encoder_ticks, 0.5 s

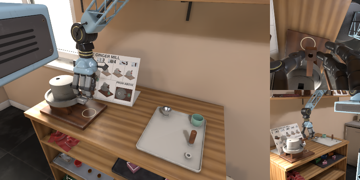R joints 35 77 49 117 89 -47 75, 556 79 179, -9 3 -100, -100 -2 9, 26, tips 0 -37 176, 30 33 178, 0 12 179, -30 34 178. Torso joints 907. Camera -44 -301 596, 83 20 -51, 24 -97 2
2445,2927,2603,3385,3062,1512,2901,26,0,-37,176,30,33,178,0,12,179,-30,34,178,907

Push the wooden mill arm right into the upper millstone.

2428,2934,2620,3378,3059,1507,3028,11,0,-32,176,30,33,178,0,4,176,-30,33,178,908
